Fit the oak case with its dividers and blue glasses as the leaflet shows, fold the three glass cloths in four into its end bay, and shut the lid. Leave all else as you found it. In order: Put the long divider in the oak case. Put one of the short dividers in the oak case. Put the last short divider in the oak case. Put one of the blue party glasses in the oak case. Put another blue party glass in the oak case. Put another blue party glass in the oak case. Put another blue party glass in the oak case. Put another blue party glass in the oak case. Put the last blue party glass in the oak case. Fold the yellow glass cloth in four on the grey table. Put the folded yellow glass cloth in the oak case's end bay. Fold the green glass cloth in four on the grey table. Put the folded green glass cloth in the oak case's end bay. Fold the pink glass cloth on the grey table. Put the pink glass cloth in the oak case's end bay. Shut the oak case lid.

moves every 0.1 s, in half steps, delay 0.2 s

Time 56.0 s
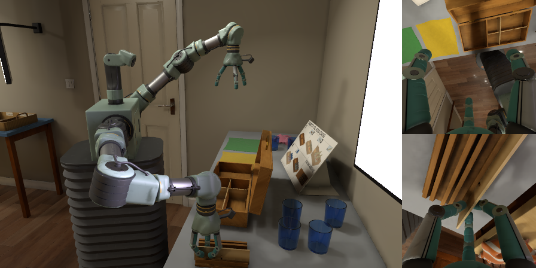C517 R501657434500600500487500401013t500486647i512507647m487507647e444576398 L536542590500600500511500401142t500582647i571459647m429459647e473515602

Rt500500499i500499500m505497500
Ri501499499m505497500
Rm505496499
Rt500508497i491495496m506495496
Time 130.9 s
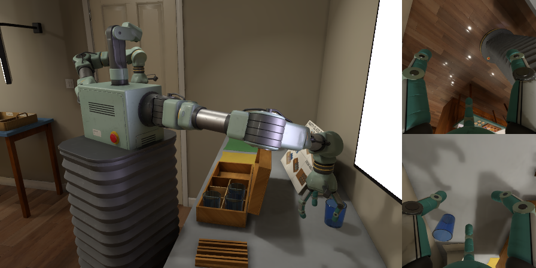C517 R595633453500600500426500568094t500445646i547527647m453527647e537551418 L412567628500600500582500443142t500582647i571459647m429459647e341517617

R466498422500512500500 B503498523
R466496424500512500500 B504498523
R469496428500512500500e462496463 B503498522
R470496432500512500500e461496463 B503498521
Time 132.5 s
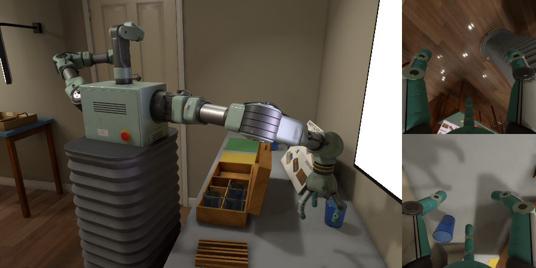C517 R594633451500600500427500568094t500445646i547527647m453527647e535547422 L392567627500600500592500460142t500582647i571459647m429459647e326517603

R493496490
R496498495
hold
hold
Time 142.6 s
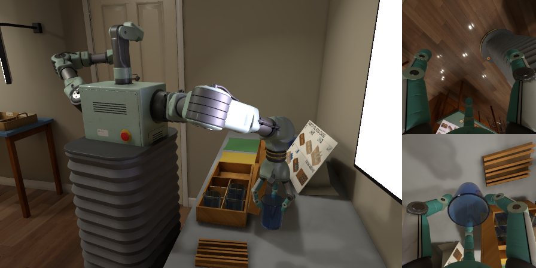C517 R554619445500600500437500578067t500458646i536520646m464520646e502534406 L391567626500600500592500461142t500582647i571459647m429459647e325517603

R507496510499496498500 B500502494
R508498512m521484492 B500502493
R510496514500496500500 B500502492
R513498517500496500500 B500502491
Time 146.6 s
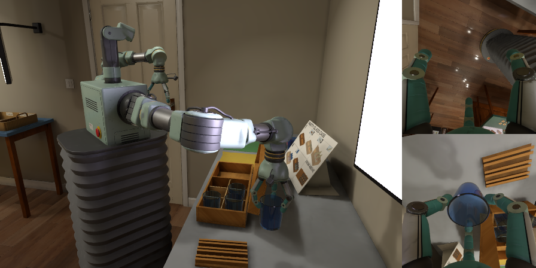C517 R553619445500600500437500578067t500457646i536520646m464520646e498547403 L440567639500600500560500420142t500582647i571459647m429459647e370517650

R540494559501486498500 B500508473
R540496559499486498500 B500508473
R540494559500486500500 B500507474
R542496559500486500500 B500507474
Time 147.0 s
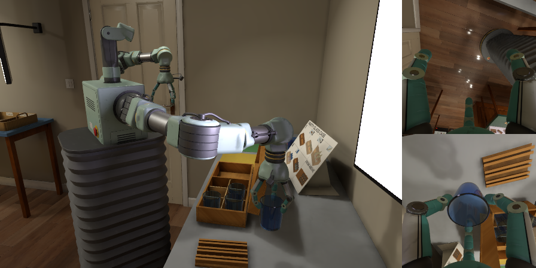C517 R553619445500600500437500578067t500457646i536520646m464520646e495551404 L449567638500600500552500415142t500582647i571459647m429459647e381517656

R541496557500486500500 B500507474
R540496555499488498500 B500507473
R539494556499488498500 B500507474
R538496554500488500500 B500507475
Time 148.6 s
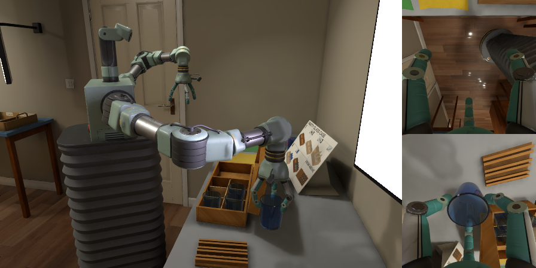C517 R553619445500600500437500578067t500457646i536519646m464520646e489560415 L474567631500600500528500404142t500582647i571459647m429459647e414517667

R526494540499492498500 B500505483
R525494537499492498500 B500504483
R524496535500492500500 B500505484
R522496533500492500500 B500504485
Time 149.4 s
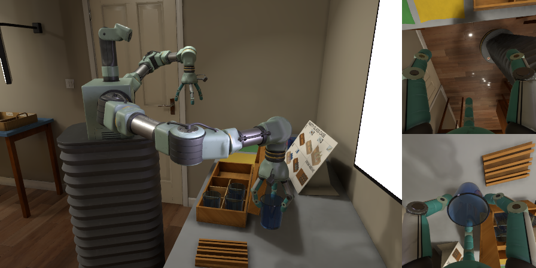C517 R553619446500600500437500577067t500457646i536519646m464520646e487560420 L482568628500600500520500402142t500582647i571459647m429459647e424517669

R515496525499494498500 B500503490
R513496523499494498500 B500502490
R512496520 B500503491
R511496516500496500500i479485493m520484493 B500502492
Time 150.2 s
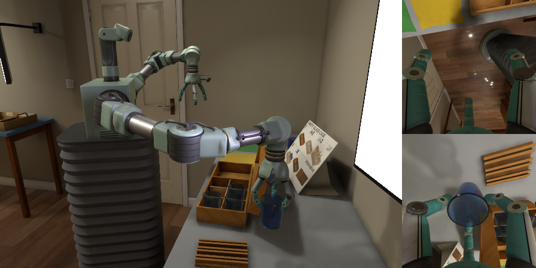C517 R554619446500600500437500577067t500457646i536520646m464519646e486560423 L487568626500600500514500401142t500582647i571459647m429459647e432517669

B500501497
R500494506500498500500
hold
R499496502
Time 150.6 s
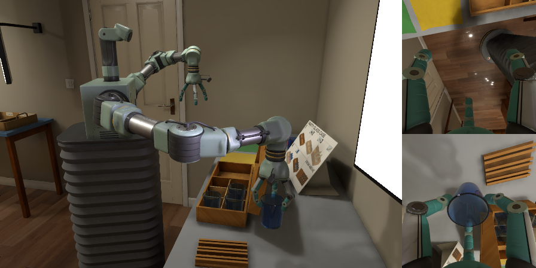C517 R554619446500600500437500577067t500457646i536520646m464519646e486560424 L487568625500600500513500401142t500582647i571459647m429459647e432517669

hold
hold
hold
R487496504
R474494505500502500500
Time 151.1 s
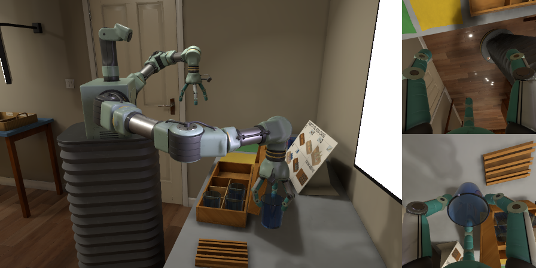C517 R554619447500600500436500577067t500457646i536520646m464519646e487560424 L487568625500600500513500401142t500582647i571459647m429459647e432517669

R451494510
R430492516500504500500
R407494524500506500500
R396494536500506500500
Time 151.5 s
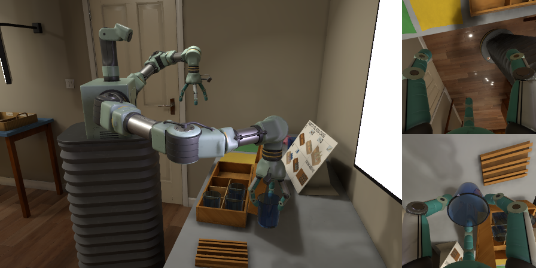C517 R549619448500600500437500577067t500457646i536520646m464519646e483560420 L487568625500600500513500401142t500582647i571459647m429459647e432517669

R396494550500508500500
R400494566
R408494580502508501500
R415496588
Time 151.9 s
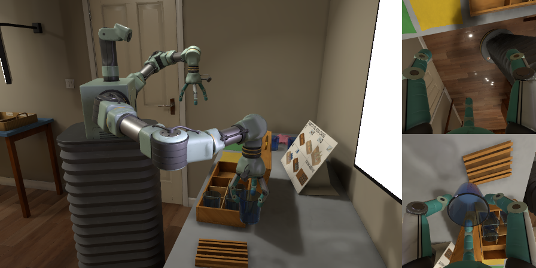C517 R533619455501600499440501580067t500457646i536520646m464519646e476561414 L487567625500600500513500401142t500582647i571459647m429459647e432517669

R423496595501506502500
R432496598501506502500
R445496601
R458496603500504500500
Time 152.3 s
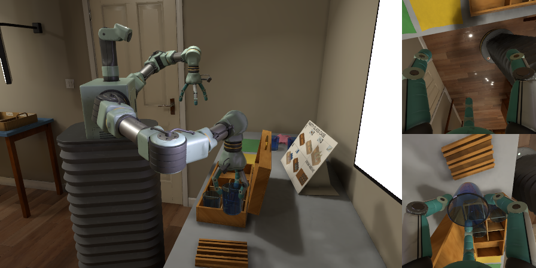C517 R521619469500600500442500582067t500457646i536520646m464519646e477563415 L487568625500600500513500401142t500582647i571459647m429459647e433517669

R472496606
R480496607500502500500
R485496608
R487496608502502501500
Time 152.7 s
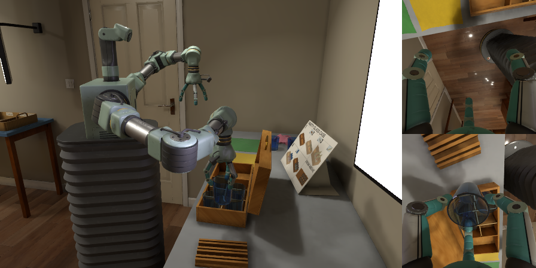C517 R516619486500600499444501583067t500457646i536520646m464519646e484566423 L487568625500600500513500401142t500582647i571459647m429459647e433517669

R487496608
R487496608502502499500
R487496608
R486498606500504500500
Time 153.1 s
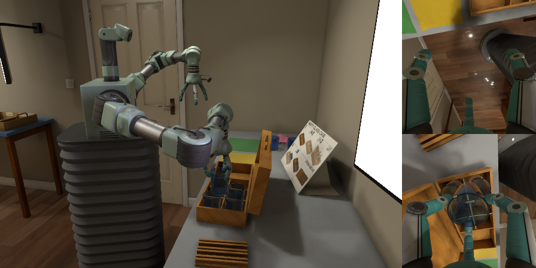C517 R515619501500600500445500583067t500457646i536520646m464519646e491568433 L487568625500600500513500401142t500582647i571459647m429459647e433517669

R490502596
R490508582
R492516558
R494524537
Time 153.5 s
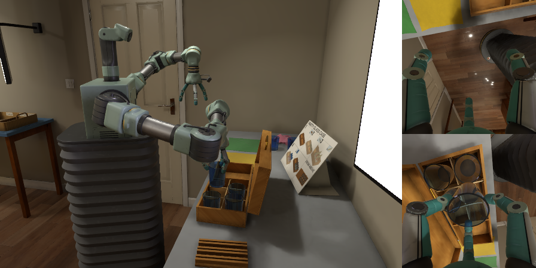C517 R513619519500600500446500584067t500457646i536520646m464519646e500570450 L487568626500600500513500401142t500582647i571459647m429459647e433517669

R495530518
R496530507
R498526501
R499516498
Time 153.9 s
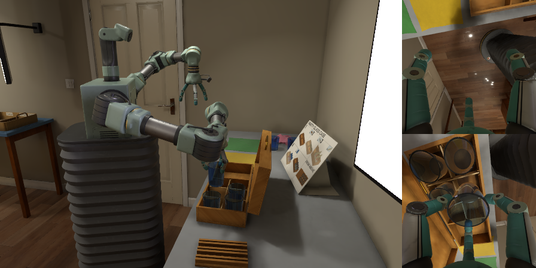C517 R513623524499600500446500584067t500457646i536520646m464519646e501573455 L487568626500600500513500401142t500582647i571459647m429459647e433517669

hold
R497502497
hold
hold
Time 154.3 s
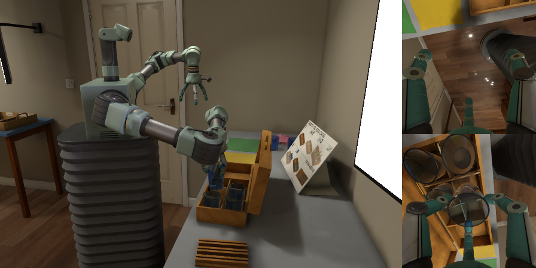C517 R513626524500600500446500584067t500457646i536520646m464519646e500575455 L487568626500600500513500401142t500582647i571459647m429459647e432517669

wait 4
R499496496
hold
hold
R497500497
R497504497
R497514497i480484493
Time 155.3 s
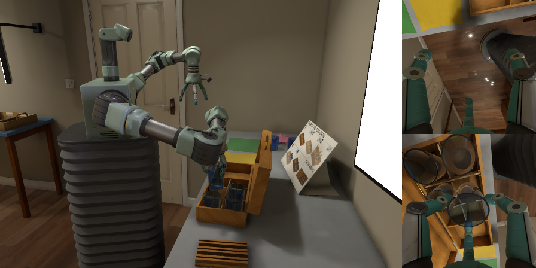C517 R513627523500600500446500584067t500457646i536520646m464519646e500575455 L487568626500600500513500401142t500582647i571459647m429459647e433517669

R498522499
R498530499499500498500
R498534499
R498536499
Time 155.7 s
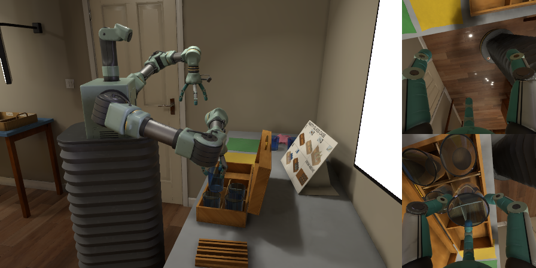C517 R513629523500600500446500584067t500457646i536519646m464519646e500577455 L487568626500600500513500401142t500582647i571459647m429459647e433517669

R498536499e496512501
R498536499e496512501
R498536499e496512501
R498534499
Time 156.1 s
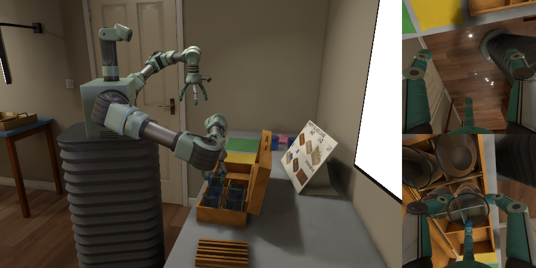C517 R513635524500600500446500584067t500457646i536519646m464519646e499580455 L487568626500600500513500401142t500582647i571459647m429459647e433517669

R498532499
R498526499
R498520499
R498514499
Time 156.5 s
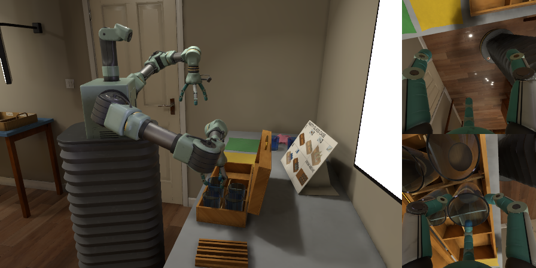C517 R513641524500600500446500584067t500457646i536519646m464519646e498582455 L487568626500600500513500401142t500582647i571459647m429459647e433517669

R498510499
R499508498
R499508498
R499506498
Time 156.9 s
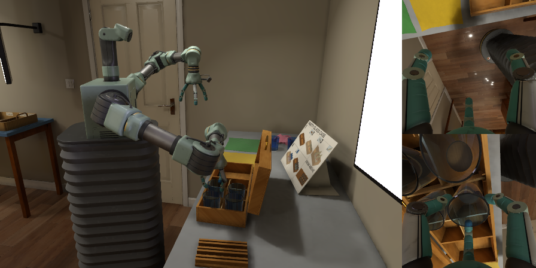C517 R513645524500600500446500584067t500457646i536519646m464519646e497585455 L487568626500600500513500401142t500582647i571459647m429459647e433517669

R498506499
R498504499
hold
R498500499
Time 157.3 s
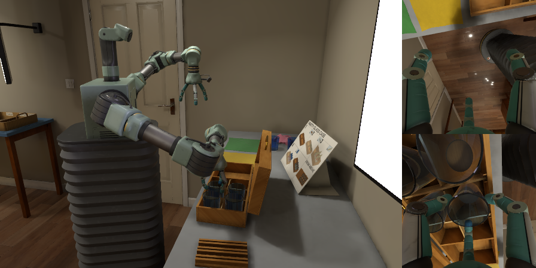C517 R513646524500600500446500584067t500457646i536519646m464519646e497585455 L487568626500600500513500401142t500582647i571459647m429459647e433517669

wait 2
Rt500511498i490492498m510492498
Rt500501500i500500501m501500500
R497498497t500499500i501501500m499501500
Rt500498500i502501500m498501500
Rt500497500i503502500m497501500
Rt500493500i507504500m493504500
Ri506504500m494505500
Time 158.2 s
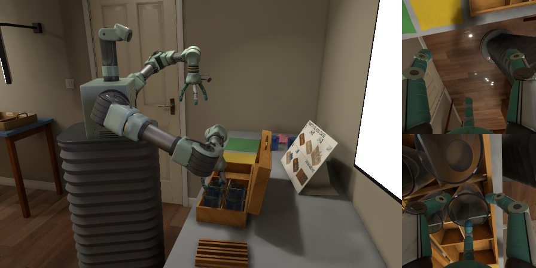C517 R513646524500600500446500584073t500454646i538521646m461521646e497586455 L487568626500600500513500401142t500582647i571459647m429459647e433517669

Rt500497500
hold
hold
R499494498i500501500
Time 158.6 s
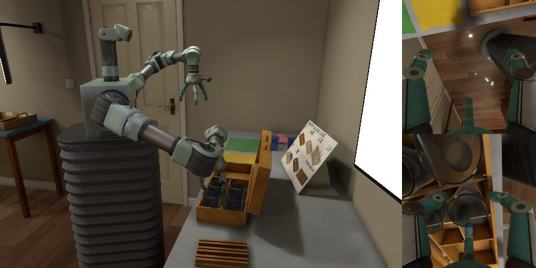C517 R513646524500600500446500584086t500449646i544525646m456525646e497586455 L487568626500600500513500401142t500582647i571459647m429459647e433517669

R499488498
R499476498
R498464499
R499454498
R499446496500502500500
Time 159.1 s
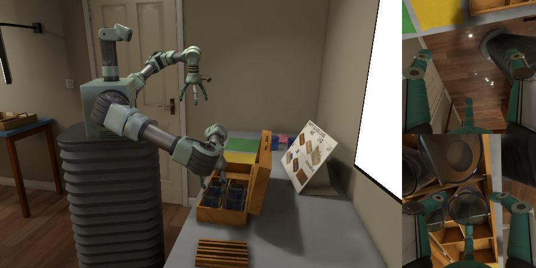C517 R513645524500600500446500584086t500449646i544525646m456526646e497585455 L487568626500600500513500401142t500582647i571459647m429459647e433517669

R499438488
R497432476500504500500
R496424455500508500500
R493418440502510499500
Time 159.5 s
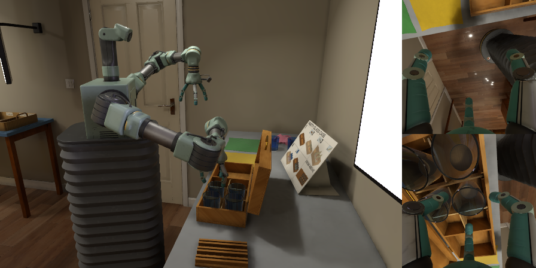C517 R513635522500600500447500585086t500449646i544525646m456526646e499579454 L487568626500600500513500401142t500582647i571459647m429459647e433517669

R491412426501512502500
R491410417501512502500
R490408413501512502500
R490408412500512500500
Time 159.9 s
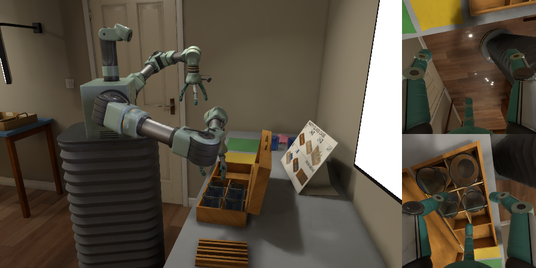C517 R512622512500600500452500588086t500449646i544525646m456526646e497571444 L487568625500600500513500401142t500582647i571459647m429459647e433517669

R490406412500512500500
R490406412500514500500
R490406413500514500500
R490406413500514500500
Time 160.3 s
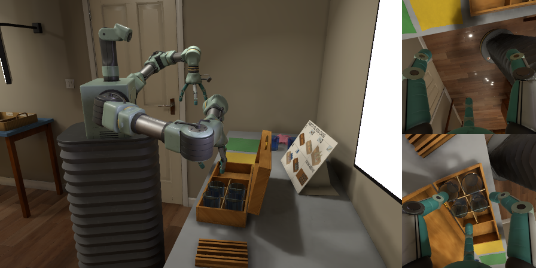C517 R511608499500600501458500591086t500449646i544525646m456526646e492561432 L487568625500600500513500401142t500582647i571459647m429459647e433517669

R490406413498512501500
R490408413498512501500
R492414419498512501500
R492422427501512502500
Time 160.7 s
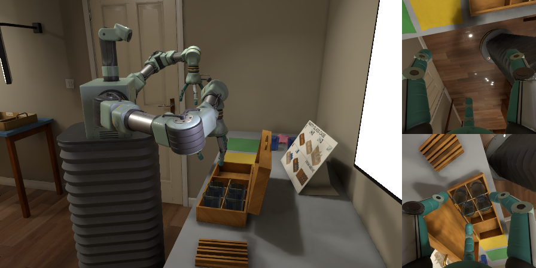C517 R510595487501600500464500593086t500449646i544525646m456526646e486554424 L487568625500600500513500401142t500582647i571459647m429459647e433517669

R492440444
R493456460500506500500
R496476478
hold
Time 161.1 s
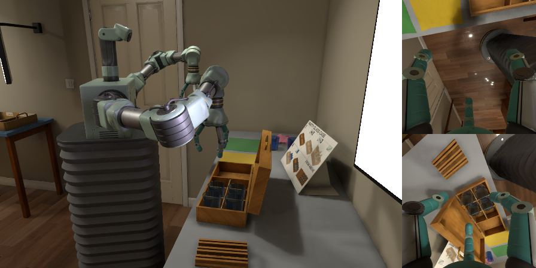C517 R508583475500600501470499595086t500449646i544525646m456526646e478545415 L487567625500600500513500401142t500582647i571459647m429459647e433517669

hold
hold
hold
hold
hold
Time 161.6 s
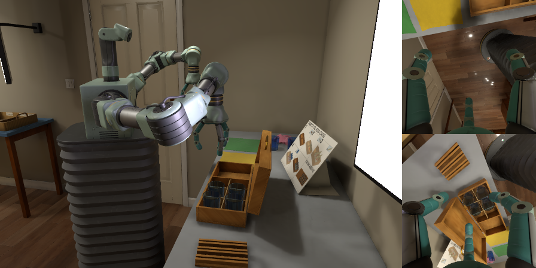C517 R508582474500600500470500596086t500449646i544525646m456526646e477544414 L487568625500600500513500401142t500582647i571459647m429459647e433517669

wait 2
B500502498
B499506493
B498513484
R495496505 B498520475
B497527466
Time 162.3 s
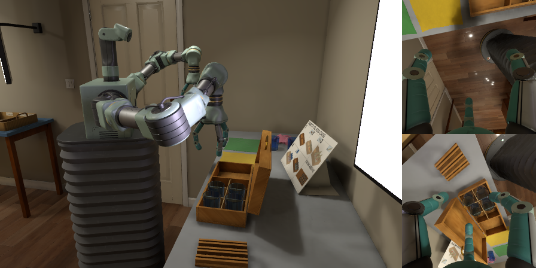C517 R508582473500600500472500596086t500449646i544525646m456526646e476544415 L488567625500600500512500401142t500582647i571459647m429459647e433517670

B496534458
B496540450
R497496503 B496546443
B496552436
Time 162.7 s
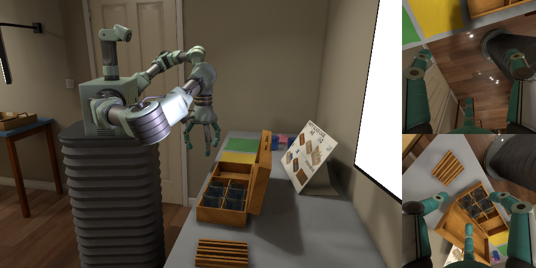C517 R496582475501600500483500599086t500449646i544525646m456526646e458544420 L495567628500600500500500400142t500582647i571459647m429459647e447517679

B496557430
B496561425
B495564420
B495568416
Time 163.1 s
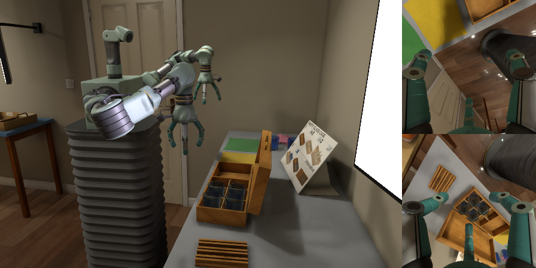C517 R482582478501600500500500600086t500449646i544525646m456526646e438544429 L505567629500600500484500401142t500582647i571459647m429459647e463517686

B496570413
B496572412
B496572411
B496573410
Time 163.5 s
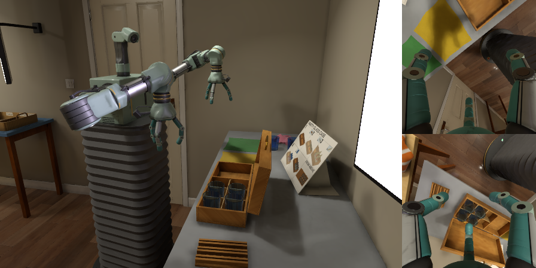C517 R459582490501600500526500597086t500449646i544525646m456526646e402544456 L522567629500600500458500409142t500582647i571459647m429459647e500517695

B496572410
B496571412
B495569415
B495566419
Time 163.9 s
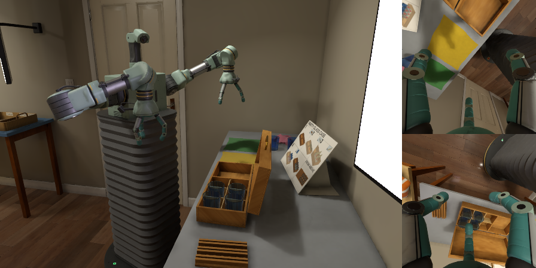C517 R444582503501600500547500589086t500449646i544525646m456526646e383544479 L536568625500600500439500420142t500582647i571459647m429459647e524517695

B496562423
B496558428
B496554433
B496549440
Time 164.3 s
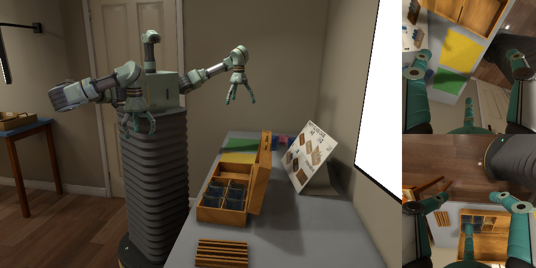C517 R431581522500600499567500574086t500449646i544525646m456526646e364544518 L550568618500600500422500438142t500582647i571459647m429459647e560516686

B496543447
B496536455
B497530463
B498523471
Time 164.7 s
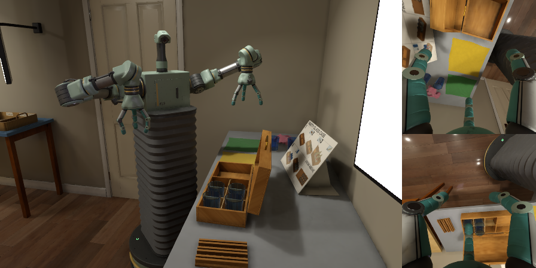C517 R426582534500600500577500564086t500449646i544525646m456526646e359544536 L557568611500600500414500449142t500582647i571459647m429459647e574516679

B498516480
B499508489
hold
hold
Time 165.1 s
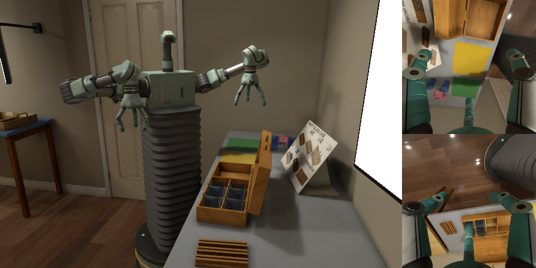C517 R423582540500600499581500558086t500449646i544525646m456526646e357544550 L560568608500600500410500456142t500582647i571459647m429459647e584516673

hold
hold
hold
hold
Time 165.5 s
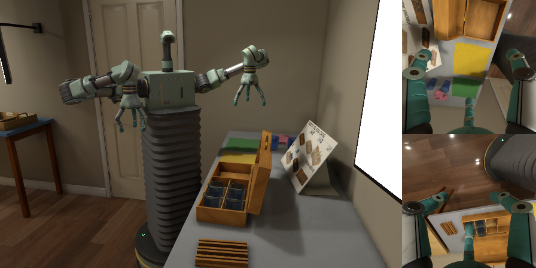C517 R422582540500600500581500558086t500449646i544525646m456526646e356544551 L559567607500600500410500456142t500582647i571459647m429459647e584517673

R501502504 L501502504
R499514502e504516499 L499514502e500516494
R498532501e504534499 L498532501e500534494
R498552501e502552499 L498552501e500552494
